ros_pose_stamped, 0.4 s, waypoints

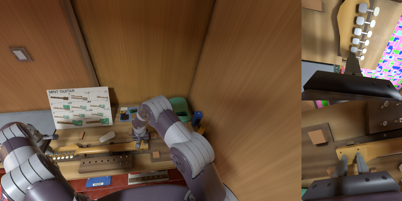R 440 11 59, 1 0 -100, 0 100 0, 30. L 427 558 73, 0 -1 -100, -100 0 0, 0. Base. Camera 24 -6 840, 71 -8 -70, -10 -99 0
right_pose: {position: {x: 0.4400, y: 0.0105, z: 0.0591}, orientation: {x: 0.000, y: 1.000, z: 0.000, w: 0.004}}
right_gripper: {position: 0.0299}
left_pose: {position: {x: 0.4270, y: 0.5575, z: 0.0725}, orientation: {x: 0.707, y: -0.707, z: 0.001, w: 0.002}}
left_gripper: {position: 0.0000}
base: {forward: 0.0000, left: 0.0000, turn_left: 0.000}

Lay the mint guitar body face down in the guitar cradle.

right_pose: {position: {x: 0.4391, y: 0.0099, z: 0.0948}, orientation: {x: 0.000, y: 1.000, z: 0.000, w: 0.004}}
left_pose: {position: {x: 0.4267, y: 0.5566, z: 0.1042}, orientation: {x: 0.707, y: -0.707, z: 0.001, w: 0.000}}
